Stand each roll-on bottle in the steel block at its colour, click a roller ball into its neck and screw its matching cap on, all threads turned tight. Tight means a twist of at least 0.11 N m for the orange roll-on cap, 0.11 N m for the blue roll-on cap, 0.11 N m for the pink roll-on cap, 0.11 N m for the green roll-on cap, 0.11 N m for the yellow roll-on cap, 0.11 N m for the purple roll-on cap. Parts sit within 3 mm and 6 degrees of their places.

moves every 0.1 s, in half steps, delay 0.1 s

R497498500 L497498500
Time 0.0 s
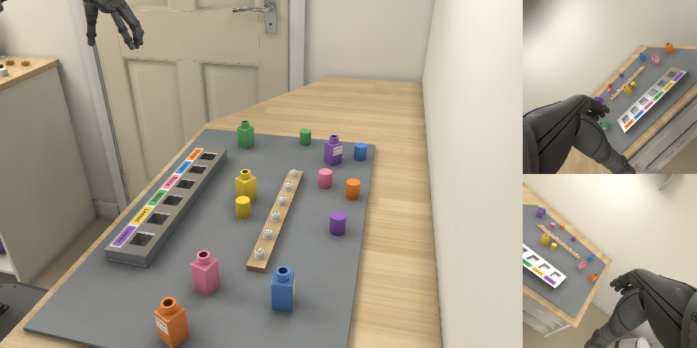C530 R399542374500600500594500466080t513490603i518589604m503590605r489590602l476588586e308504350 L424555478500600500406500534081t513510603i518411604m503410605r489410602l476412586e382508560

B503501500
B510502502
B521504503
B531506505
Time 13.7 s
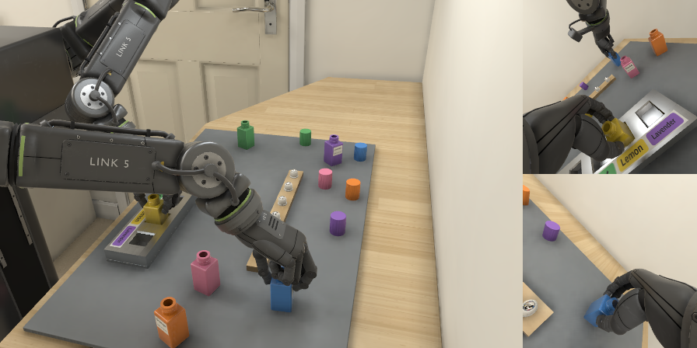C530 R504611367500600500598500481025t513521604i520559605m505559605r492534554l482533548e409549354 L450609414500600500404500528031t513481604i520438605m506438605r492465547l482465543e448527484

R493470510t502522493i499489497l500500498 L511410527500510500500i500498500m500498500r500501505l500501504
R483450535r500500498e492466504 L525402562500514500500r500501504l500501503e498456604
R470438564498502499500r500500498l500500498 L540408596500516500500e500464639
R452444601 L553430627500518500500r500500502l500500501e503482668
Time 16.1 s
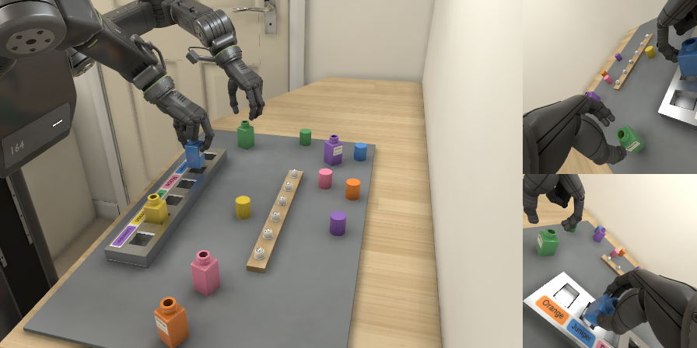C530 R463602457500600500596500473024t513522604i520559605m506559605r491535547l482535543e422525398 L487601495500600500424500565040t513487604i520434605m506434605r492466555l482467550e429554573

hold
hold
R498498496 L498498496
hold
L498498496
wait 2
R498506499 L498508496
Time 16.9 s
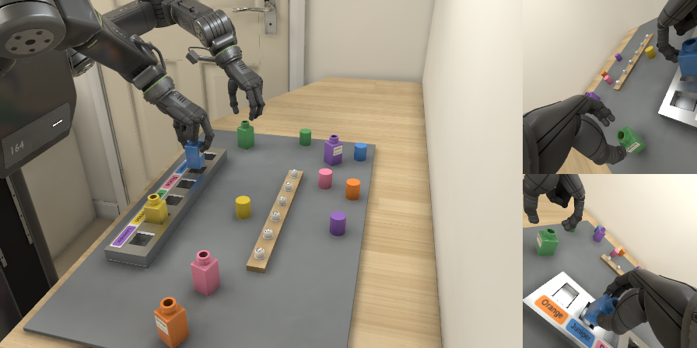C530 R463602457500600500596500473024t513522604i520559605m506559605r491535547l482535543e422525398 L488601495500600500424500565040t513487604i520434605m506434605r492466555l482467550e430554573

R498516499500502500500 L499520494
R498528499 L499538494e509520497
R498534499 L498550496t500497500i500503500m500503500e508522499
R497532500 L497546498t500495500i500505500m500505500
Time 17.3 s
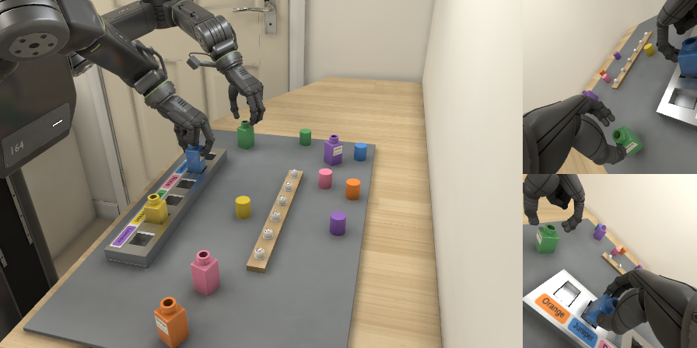C530 R463606457500600500596500472024t513522604i520559605m506559605r491535547l482535543e423527399 L488606494499600500424500565039t513487604i520435605m506435605r492466555l482467550e431556573

R498524499t502517495i499492498m499492497r500501500e513524499 L497534498t500495500i500505500m500505500
R497514498500498500500t501506499i500497500m500497500r500501500e511522495 L497518498t500495500i500505500m500505500
R497506498t500499500i500501500m500501500r500499500 L498508499t500496500i500505500m500505500
Rt500499500i500501500m500501500r500499500 L498502499t500496500i500505500m500505500
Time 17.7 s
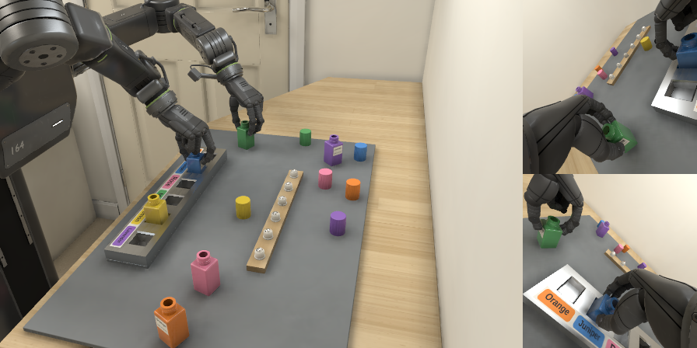C530 R463609457500600500596500473027t513520605i521560605m506560605r491536547l482535543e425529398 L488611494500600500424500565028t513482605i520441605m506441605r492466555l482467550e431558573

R498498499t500499500i500502500m500502500 Lt500497499i500502499m500501499
R498488499500502500500t500498500i500502500m500502500 Lt501488497i499505498m499504498r500500499l500500498
R498472499501500498500t500493500i500505500m500505500r500500501l500500501 L498498499t502479494i499508498m499508497r500500497
R499444492501488498500l500499503 L498484499t502477493i499510497m499510496l500500498
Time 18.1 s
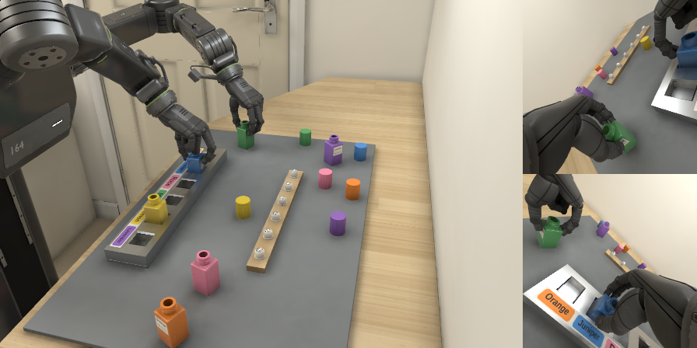C530 R463608457500600500596500473033t513517605i521563605m506563605r491535547l482535543e424529398 L488611494499600500424500565025t513480604i520442605m505442605r492466554l482467549e431558573

R501420481500476500500i499503500r500499505 L496468495501498498500i499511497r500500498l500500498
R505414450500462500500r500499504l501498503 L490436483501492498500m500511497r500500498
R510422416500452500500l501499503e442482377 L479412464501488498500r500500498l501500498
R516452382500444500500r500500502l501499503e433506351 L465404434500484500500r499500498e528444466
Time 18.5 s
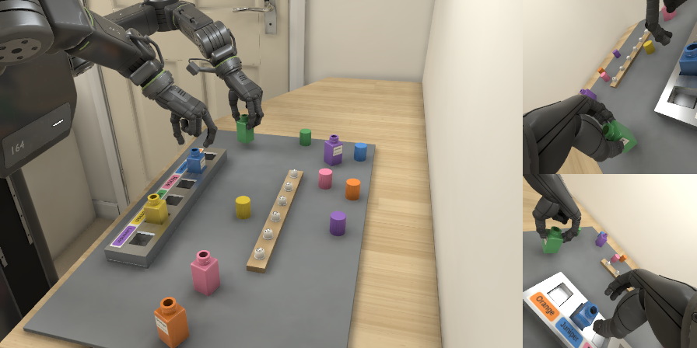C530 R464595451500600500600500491040t513513605i520566605m506566605r492534552l482533547e418524385 L487603492500600500421500562025t513480604i520442605m505442605r492466551l482467547e432555572

R520478360500438500500e426532341 L450412404500482500500e544428443
R522500350500436500500r500500502e421556345 L438432379500478500500r500500498l500500498e560416417
R522510347500436500500r500500502l500500501e417568360 L431452364500478500500e568412392
R523514345500436500500e418574380 L425472355500478500500e570412368
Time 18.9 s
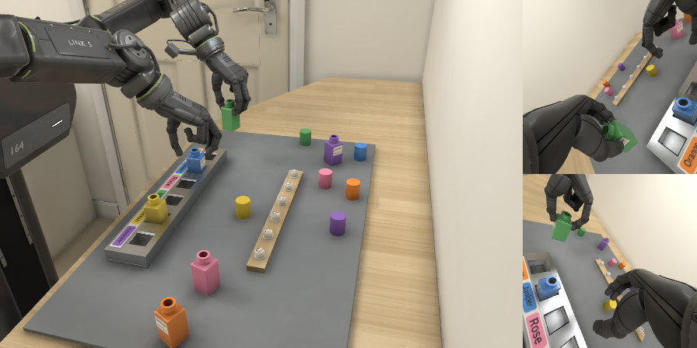C530 R468593427500600500596500526041t513513605i520566605m506566605r492534554l482533549e404531359 L478590474500600500415500552025t513480604i520442605m505442605r492467549l482467544e440542560

R523516345500436500500r500500501e425578401 L423486351500478500500e566418346
R523516345501436498500e436584421 L420500349498476499500e554418325
R523514345500436497500e452582440 L422508350497476500500t501479493r499499499l500499499e529416311
R521514354500438497500e470574459 L426522358497478500500e504418305
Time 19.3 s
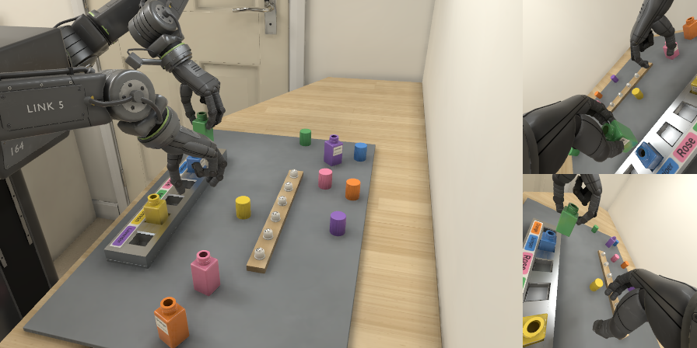C530 R472596401499600501581500559041t513513605i520566605m506566605r492534555l482533550e393545344 L465589449500600501409500540025t513480604i520442605m505442605r492466548l482466544e450527532

R519512367500442497500e489562478 L433536373499480502500e493442315
R516512389500450497500e504546491 L447552402498482499500
R513514414498460499500 L460558431498486499500m499511495r500499499l500499499
R509516445498472499500 L476554461497490500500
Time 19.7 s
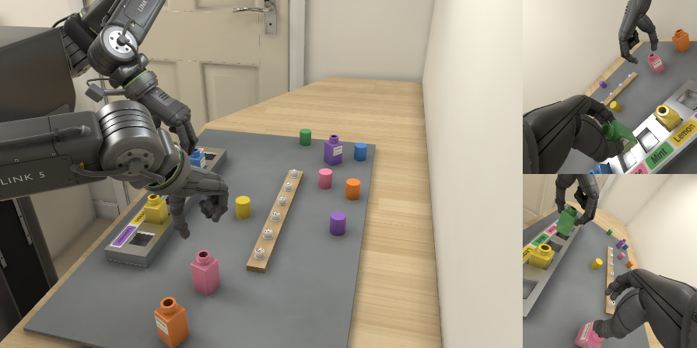C530 R475598380500600501560499580041t513513605i520566605m506566605r492534555l482533550e391554341 L455597430501600501405500530025t513479604i520442605m505442605r491465547l482466543e449521505

R505518472 L488540482
R501512488498492499500 L493524495
L497510500
hold
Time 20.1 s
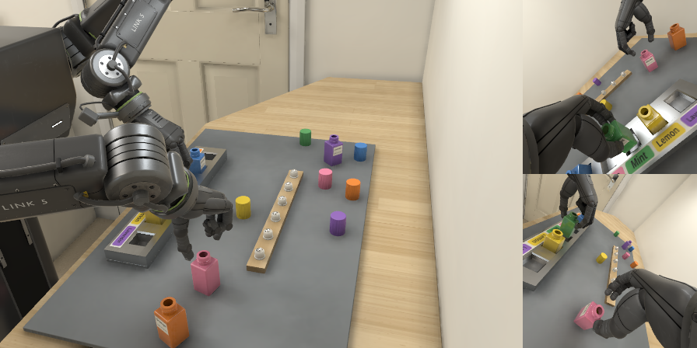C530 R475601376500600500554500584041t513513605i520566605m506566605r492534555l482533550e392556341 L454602428500600500404500528025t513480604i520442605m505443605r491465547l482465543e450523499

hold
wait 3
R498498506 L499498504
R500498507
hold
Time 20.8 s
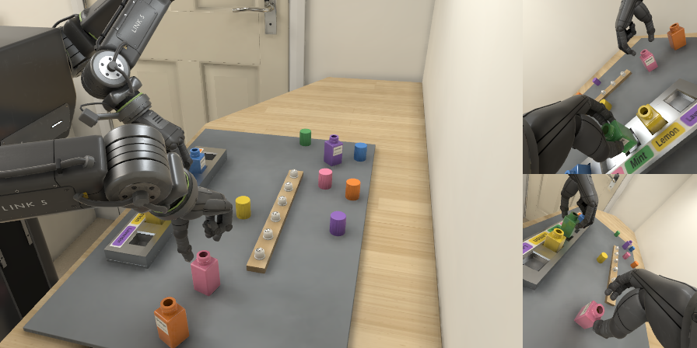C530 R475601376500600500554500584041t513513605i520566605m506566605r492534555l482533550e392556341 L454602428500600500404500528025t513480604i520442605m505443605r491465547l482465543e450523500

R499498504 L499498504
R498498503
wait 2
R497508500 L499506502
R497520500500502500500 L499514502501502498500
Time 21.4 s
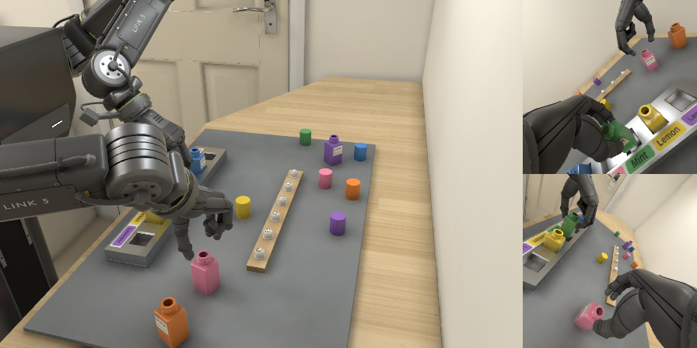C530 R475601377500600500554500584041t513513605i520566605m506566605r492534555l482533550e392556341 L454602428500600500404500528025t513480604i520442605m505443605r491465547l482465543e450523500

R497538500 L499526502
R497548500t500503500i500497500m500497500 L499532502500502500500
R498546503t500505500i500495500m500495500 L499532502
R498534503t500505500i500495500m500495500 L499524502t500484496i499508498m500508497r500499500
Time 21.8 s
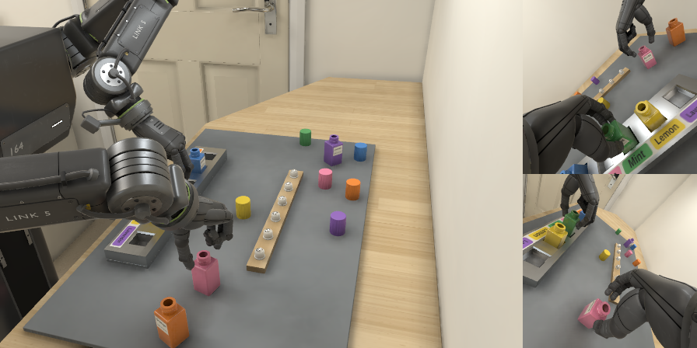C530 R475607376500600500554500584038t513514605i520564605m506564605r492534555l482533550e392559340 L454607428500600500404500529025t513480604i520442605m505443605r491465547l482465543e452526498

R498518503t500505500i500495500m500495500 L499514502t500495499i500503499m500503499
Rt500504500i500495500m500495500 L499506502500498500500t500501500i500499500m500499500r500501500
Rt499504500i500495500m500495500 L498502503500500500500t500501500m500499500r500501500
Rt500501500i500499500m500499500 L498498503t500501500i500498500m500498500
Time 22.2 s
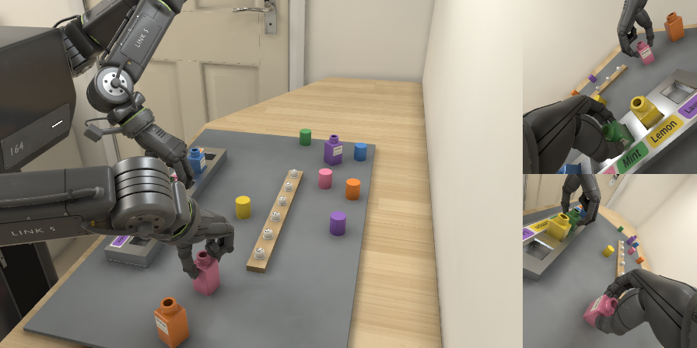C530 R475611376500600500554500584028t513518605i520558605m506559606r492534555l482533550e392560340 L454609428500600500404500529028t513482604i520441605m505441605r492465547l482465543e452527497

Rt501510498i500497499m499496498r500500499l500500499 L498488503t500502500i500498500m500498500
R499498502t502519495i499493498m499493497r500500497l501500498 L500472503500502500500t500505500i500494500m500494500r500500501l500500501e490482510
R498488503t502524492i499490497m499490496 L504444505500508500500t500505500r500501503l501502502
R496474512500498500500t502522493r500500498l501500498 L513422509500514500500r500499505l500501503
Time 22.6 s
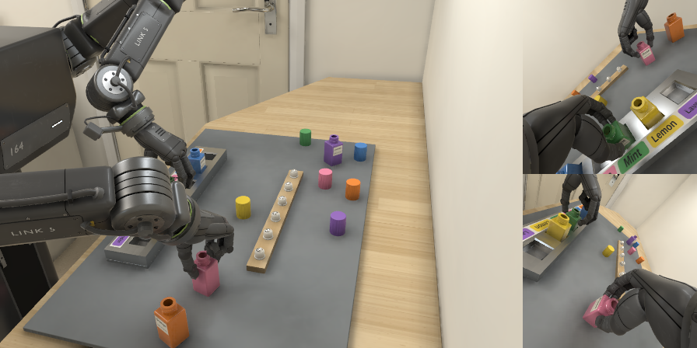C530 R475611376500600500554500584025t513520604i520558605m505558605r492534553l482533549e392560340 L455607428500600500404500530036t512485604i520437605m505437605r492465547l482465543e451525499

R490460539500494500500t502522493i499488497m500489496r500500498l500500498e504476505 L539414525500520500500r500501505l501502503
R481452570500490500500r500500498l500500498 L571422542500526500500l500501504
R474448604500488500500r500500498l500500498 L601446558498530499500r500501503
R468446626500486500500 L620474569498532499500l500500502e510534612
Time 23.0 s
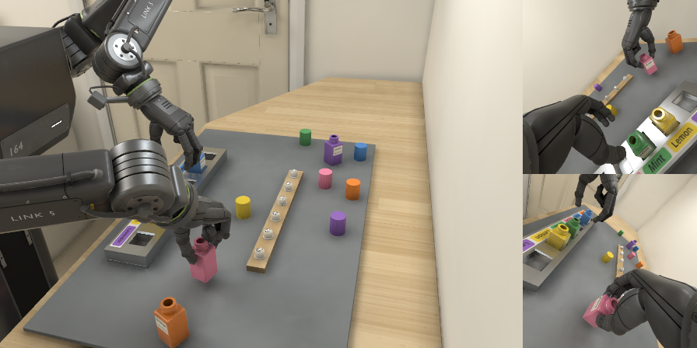C530 R473605383500600500551500586024t513520604i520558605m506558605r492534551l482533546e393556341 L462594432500600500409499541040t512487604i520434605m505434605r492467553l482467547e450523515

R463444640500484500500r500500498l500501498 L629498573498532499500l500500501
R460444645500484500500e534454531 L633508575501532498500r500500501l501500502
R460444645500484500500 L633512575501532498500r500500501
R460446645500484500500r500501499l500501499 L633512575500532497500l500500501
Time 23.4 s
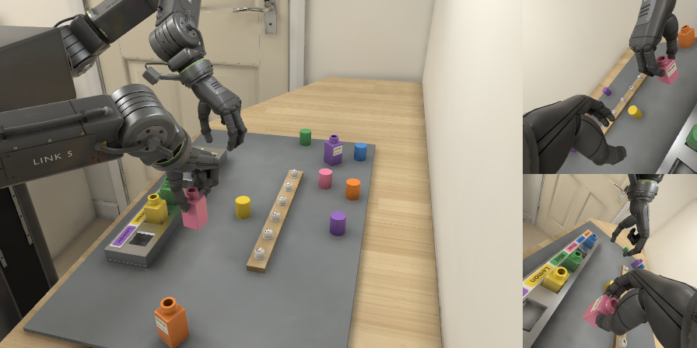C530 R468596406500600500544500590024t513520604i520558605m506558605r492533549l482534544e398549346 L484593443499600500418499557040t512487604i520434605m505434605r492467555l482467550e452531531

R460454645502484501500 L634514577500534497500
R459468642502484501500e555462558 L634514577500534497500
R464500626502484501500e553474557 L635514575500534497500
R470530606502486501500r499501499l500501499 L632512573500532497500
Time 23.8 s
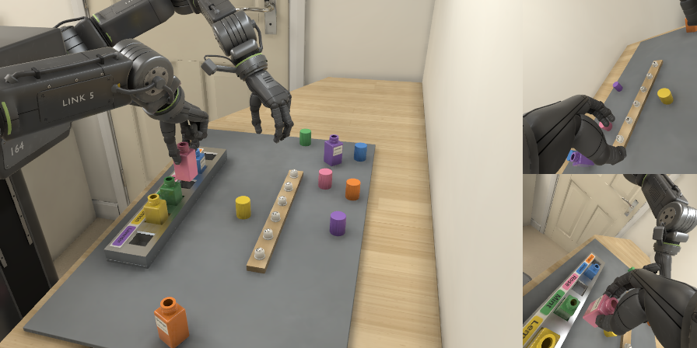C530 R462589430500600499535500594024t513520604i520558605m506558605r492534548l482534543e406542354 L507595456499600500430500572040t512487604i520434605m505434605r492467555l482468550e455542538

R479556573502488501500 L624512570500530497500
R486566544 L613512562501528498500
R491558520501494498500 L594512551501526498500
R493542507501496498500 L573512539501522498500
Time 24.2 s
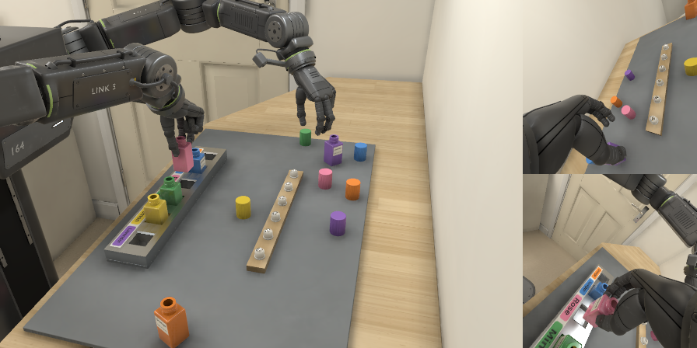C530 R459598442499600500529501596024t513520604i520558605m506558605r491535547l481535543e412544359 L528597467500600500444500583040t512487604i520434605m505434605r492467555l482468550e459553533

R496522502 L544516524
L524518512501508498500
hold
R498500499
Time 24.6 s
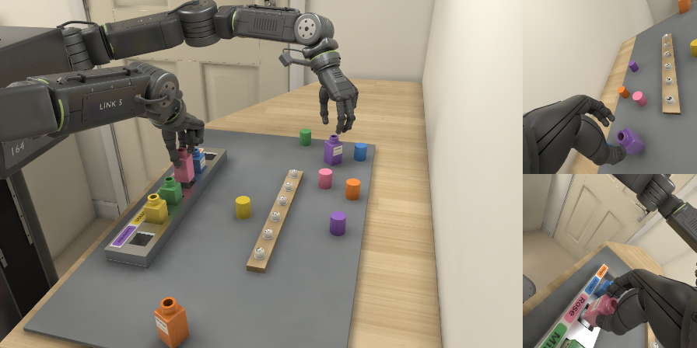C530 R458602443500600500528500596024t513520604i520558605m506558605r491535547l481535543e413546359 L536600472500600500451500587040t512487604i520434605m505434605r492467555l482468550e462557528

hold
hold
L496500499
hold
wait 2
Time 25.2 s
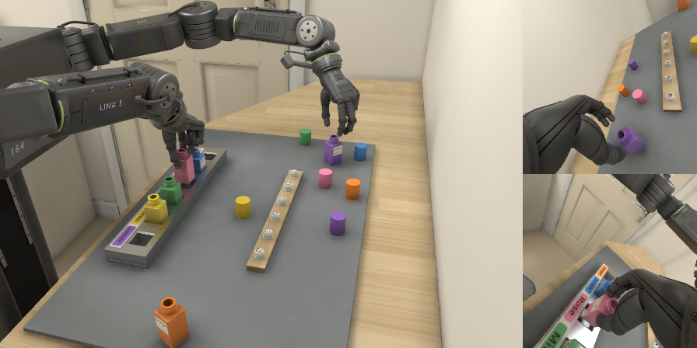C530 R459602443500600500528500596024t513520604i520558605m506558605r491535547l481535543e413546359 L537601472500600500451500587040t512487604i520434605m505434605r492467555l482468550e462557528

hold
R497498498 L495496497
hold
R497498498
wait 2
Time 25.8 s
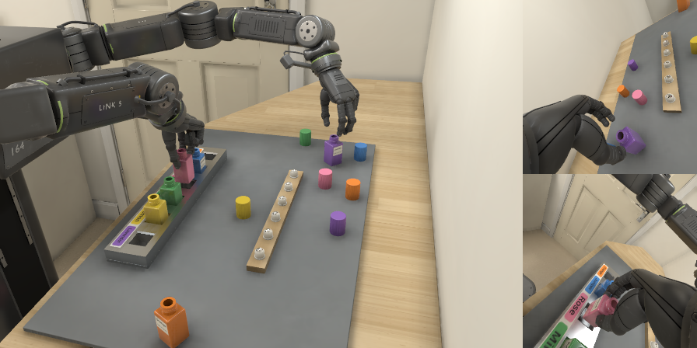C530 R458602442500600500528500596024t513520604i520558605m506558605r491535547l481535543e413546359 L536601471500600500451500587040t512487604i520434605m505434605r492467555l482468550e462557528

R496506499 L498510496
R496516499 L499522494e501510491
R496528499 L499540494500498500500e503518492
R498534499 L497550498t500497500i500503500m500503500e502520497
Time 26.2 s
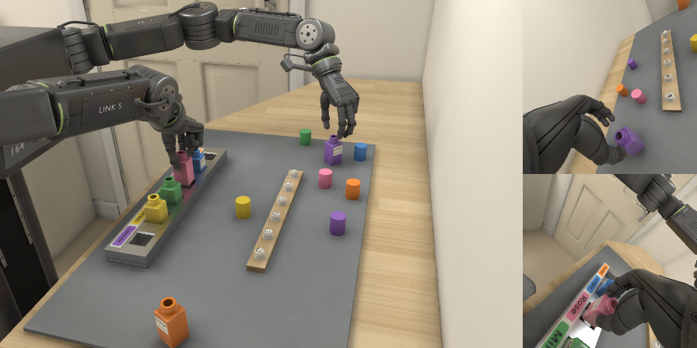C530 R458604442500600500528500596024t513520604i520558605m506558605r491535547l481535543e413547359 L537604471500600500451500587040t512487604i520434605m505434605r492467555l482468550e462558528

R498532499 L497548498t500495500i500505500m500505500e503522495
R498526499t502517495i498491497m500492497r500501500 L497536500t500495500e500518497
R496514499500498500500t500506499i499497499m500497499 L497520500t500496500i500504500m500505500
R496506499t500499500i500501500m500501500r500499500 Lt500496500i500504500m500505500
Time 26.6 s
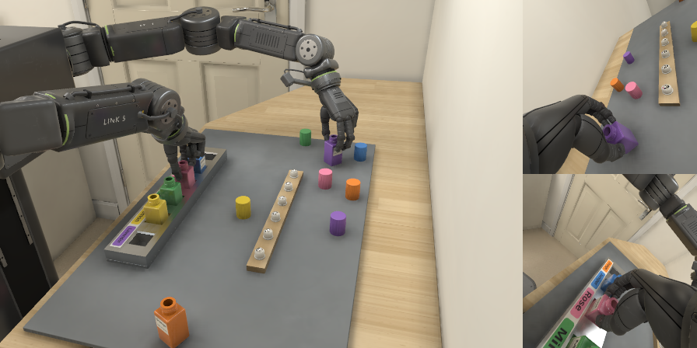C530 R458609442500600500528500596025t513520604i520558605m506558605r491536547l481535543e414549359 L537611471500600500450500587030t513483604i520440605m505440605r492467555l482468550e462561528

Rt500499500i501501500m500501500r500499500 Lt500496500i500504500m500505500
R498498499t500499500i501502500m500502500 Lt500501500i500504500m501500500
R498486499500502500500t500498500i500502500m500502500 Lt500495499i500501500m500502499
R498468499t500494500i500505500m500505500r500500501l500500501e494482501 L497496498t501485497i499504499m500506498r500499498l501499498
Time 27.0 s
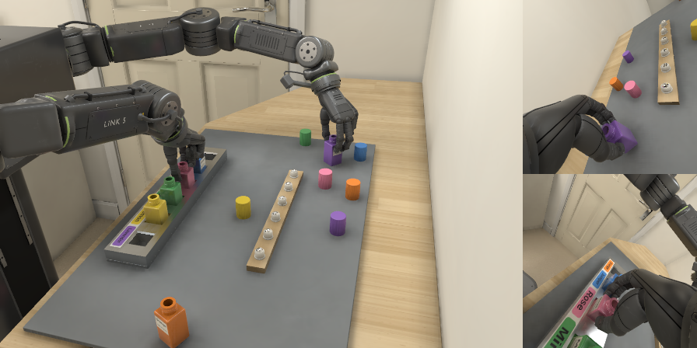C530 R458609442500600500527500596030t513518605i520560605m506560605r491535547l481535543e414549359 L537611471500600500450500587028t512483605i520442605m505442605r492467555l482468550e462561528

R499438492500506500500i500506500m500505500r500499503e485466497 L494484498500502500500t502477494i499508498m499510497r500500497
R500414476500510500500i500504500l501498504 L490470493498504499500t502478493i499510497m500510496l501500498
R505410437500514500500r500499506l501498505 L470454479498510499500t502478493i499512497m500512496r500500498l500500498
R508424398500518500500 L445446457500516500500r500500498l500500498
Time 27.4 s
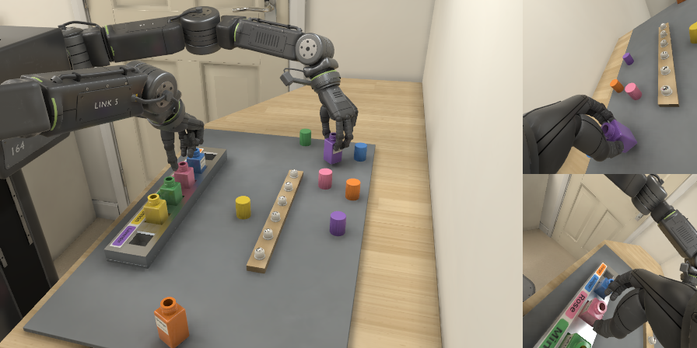C530 R459597438500600500532500595040t513513605i520566605m506565605r491534551l482533546e409544357 L535608470500600500452500588025t513479604i520442605m506442605r492466552l483467548e462560529

R510454363500520500500e424506435 L413448432500522500500r500500498l500500498
R513482345500520500500r500500502l500500501e419522431 L390454413500526500500t502478493r500500498l500500498e491462513
R514500337500522500500l500500501e420530437 L377462404500528500500e492462504
R515508332500522500500l500500501e424536445 L372466401499530502500r500500498l500499498e495464494
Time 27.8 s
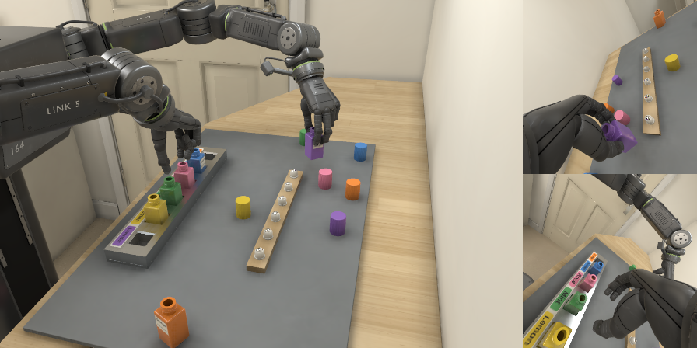C530 R461592415500600501543499590040t513512605i520566605m506565605r491533555l482533549e396546345 L520600457501600500464500593025t513480604i520443605m506442605r492466550l482467545e460553532

R515510332500522500500l500500501e427532454 L370468400499530502500
R515512332497522500500 L368468398499530502500
R515512332497522500500 L368468398499530502500r500499499l500499499
R513512334497522500500 L368468398500530503500
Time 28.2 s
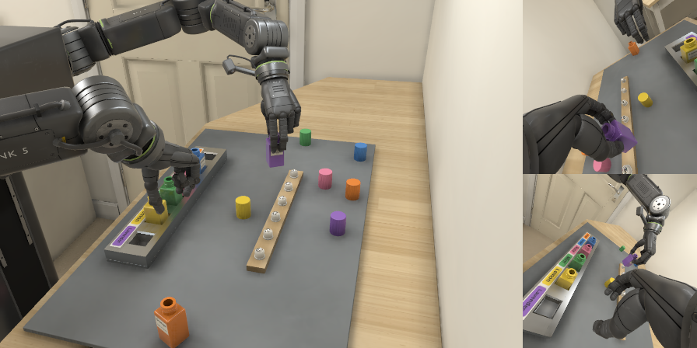C530 R464593387500600501554499584040t513512605i520566605m506565605r491533555l482533550e384552338 L498595440501600500481500598025t513480604i520443605m506442605r492466548l482466544e460548529

R514512339497520500500 L370468400500530503500e504470442
R513514348497520500500 L370470400500530500500e502466431
R510520373498516499500 L370468400500530500500t503478493r499499499e499468424
R507526402498514499500 L370470400499530502500e497472420
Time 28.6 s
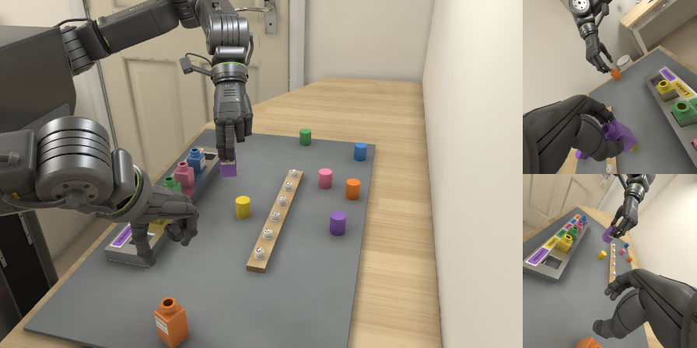C530 R466596361500600501563499578040t513512605i520566605m506565605r491533555l482533550e379555336 L477590423501600500498500600025t513480604i520443605m506443605r492465548l482465543e460542518

R505530440498510499500 L370474400499530502500
R503528468 L371488402499530502500
R501520488 L382516410499528502500
L399546425499526502500e496516414
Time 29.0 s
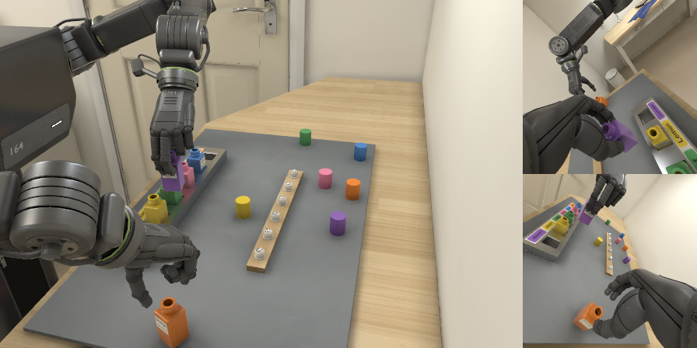C530 R466601353500600501566499575040t513512605i520566605m506565605r491533555l482533550e379558335 L456588406500600501515499599025t513480604i520443605m506443605r491465547l482465543e459539503

L429566448499522502500
R499500504 L456574469497518500500
L479564488497512500500
L490546498
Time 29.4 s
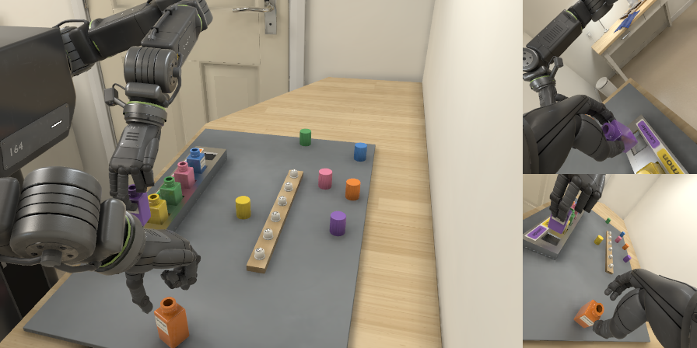C530 R467601353500600500566500575040t513512605i520566605m506565605r491533555l482533550e379558335 L446599399500600500526500597025t513480604i520443605m506443605r491465547l482465543e459544494

L496524499500504500500
L497510500
hold
hold
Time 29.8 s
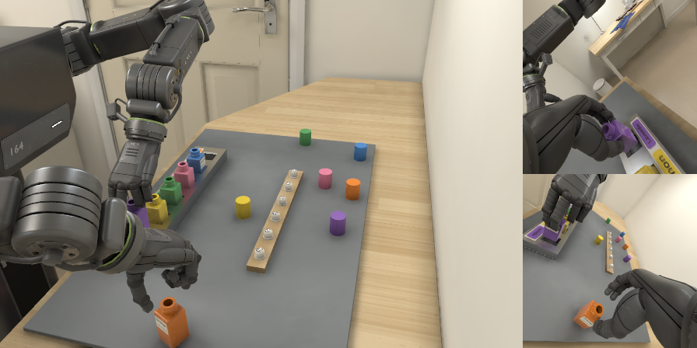C530 R467601353500600500566500575040t513512605i520566605m506565605r491533555l482533550e379558335 L446603398500600500528500596025t513480604i520443605m506443605r491465547l482465543e460546493

L499498504
hold
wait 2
R499496504 L501498506
hold
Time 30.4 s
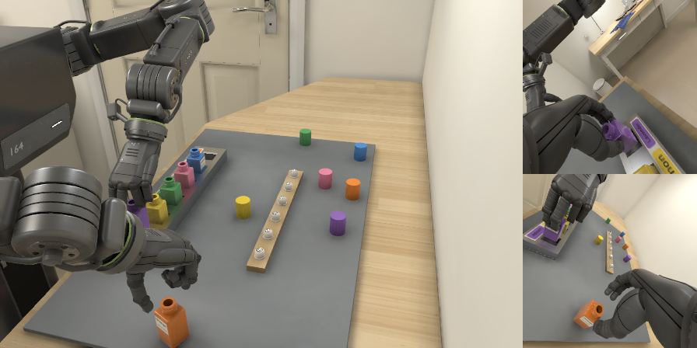C530 R467601353500600500566500575040t513512605i520566605m506565605r491533555l482533550e379558335 L446602399500600500528500596025t513480604i520443605m506443605r491465547l482465543e460546494

hold
hold
R498498503
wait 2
R498510503499502502500 L499506502498502499500
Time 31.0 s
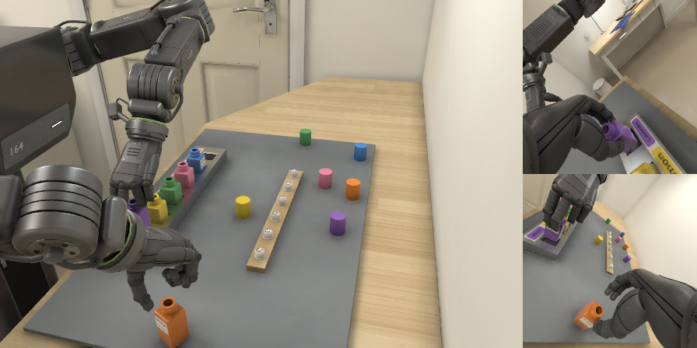C530 R467601353500600500566500575040t513512605i520566605m506565605r491533555l482533550e379558336 L446602399500600500528500596025t513480604i520443605m506443605r491465547l482465543e460546494

R498522503 L499514502498504499500
R498540503e504506501 L499526502
R498550503t500503500i500497500m499497500 L499534502
R498546503t500505500i500495500m499495500 L499532502
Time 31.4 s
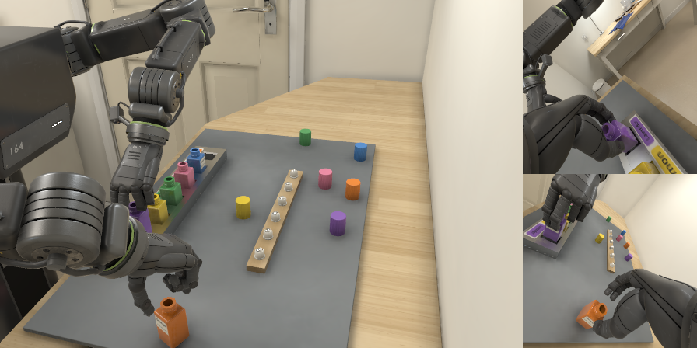C530 R467605353500600500567500574040t513512605i520566605m506565605r491533555l482533550e379559335 L446605399500600500529500596025t513480604i520443605m506443605r491465547l482465543e460549494

R498534503t500505500i500495500m500495500 L498526503t501483496i499508498m499509497r500499500
Rt500505500i500495500m500495500 L498514503500498500500t500494499i500503499m500503499
Rt500504500i500495500m500495500 Lt500501500i500499500m500499500r500501500
R499500502t500504500i500495500m500495500 Lt500501500i500499500r500501500
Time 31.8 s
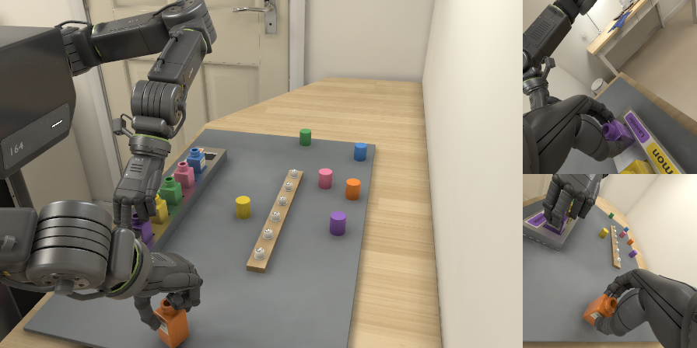C530 R467611353500600500567500574029t513518605i520559605m505559605r491533555l482533550e379560335 L446610399500600500529500596026t513481605i520442605m506442605r491464547l482465543e461550493

Rt500501500i500499500m500499500 L499498502t500501500i500498500m500498500
R499500502t500510498i499497499m500497499r500501499 L499488502500502500500t500502500i500498500m500498500
R498498503t501519495i499493498m500493497r500500498l501500498 L500470503500500500500t500505500i500495500m500494500r500500501l500500501e496484502
R498486506t502524493i498490497m500490496r500500497 L501442508500492500500t500506500i500494500m500494500l500500502e492462511
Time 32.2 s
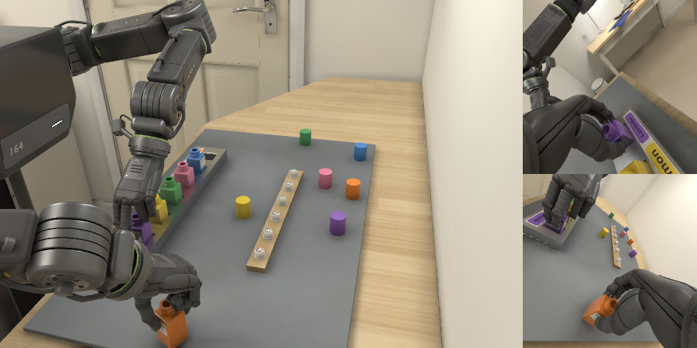C530 R467611353500600500567500574026t513519605i520558605m505558605r491534555l482533550e379560335 L446609399500600500529500596031t513483605i520439605m506439606r491465547l482465543e460550493

R499474516500498500500t502522493 L503416519500484500500t500504500r500501505l501502504e489442526
R498464545500494500500t502523493i499488497m499488496r500500498l500500498 L512408552500474500500r500501504l500501503e488430560
R497462581500490500500i499488497r500500498 L520412587500466500500t499495500i499504500m499504500r500501506l501502505e485428595
R498462618500488500500r500500498l500500498 L530438621500462500500t500492499i499504500m499504499r500500504e482438624
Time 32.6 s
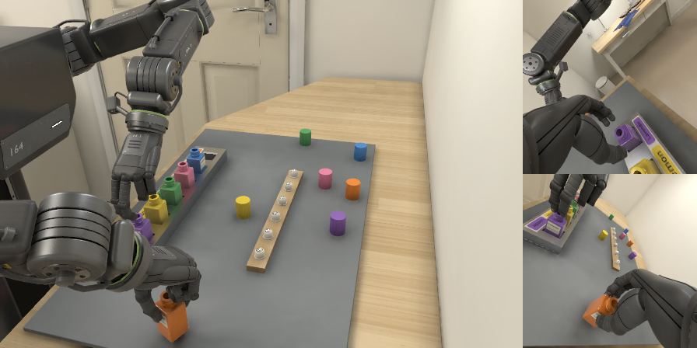C530 R466608357499600500566500575024t513520604i520557605m505557605r492534552l482533547e380558336 L448596403500600500519500598041t513488605i520434605m506434606r492466552l482466547e458538502

R497462644500486500500 L535464642500460500500t500497500i500502500m500502500e478454640
R497464659500484500500r500500498l501501498 L540484652500458500500t500495499i500503499m500503499e471472646
R497464661501484498500 L541492655500458500500t500501500i500501500m500501500e464486650
R498464664501484498500 L541496655502458501500e456500647
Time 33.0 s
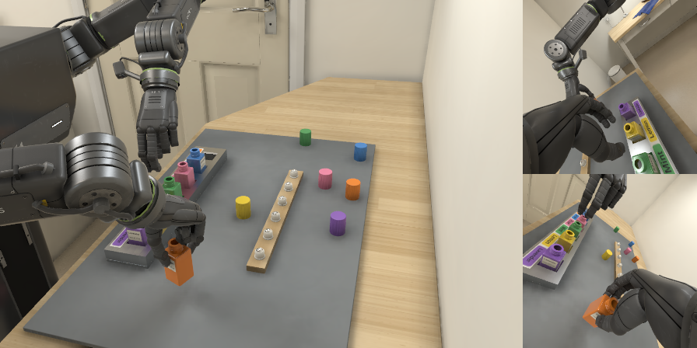C530 R467602380499600499559501581024t513520605i520557605m505557605r492533550l482534545e386554338 L454590426501600499496501600030t513481604i520439605m505439605r492466555l482468550e454532526

R498464664501484498500r500501499l500501499 L541498655502460501500e448512644
R497464666502484501500 L541498655502460501500
R495464665502482501500e580458560 L541498655502458501500
R496464663500482500500e582456572 L541498655503458500500
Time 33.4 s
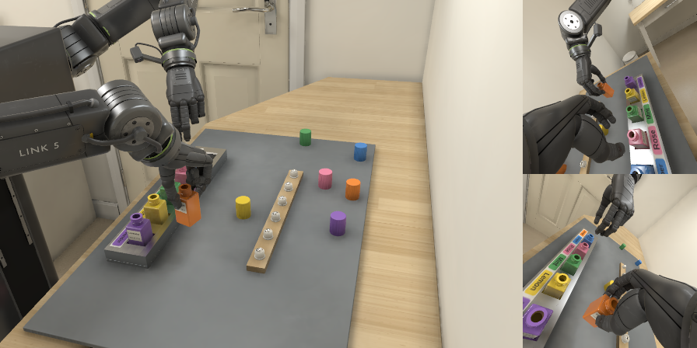C530 R467596408500600500551501586024t513520605i520557605m505557605r492534548l482535544e398547346 L461589452500600499472501596032t513483604i520439605m505439605r492466555l482468550e444535551

R496464663501484498500r500501499l500500499e580458580 L539498654503458500500
R496464663501484498500e581462590 L539498654503458500500
R497466661503484500500e578466598 L540500652502458501500
R499472663502484501500e575470609 L537500646502460501500
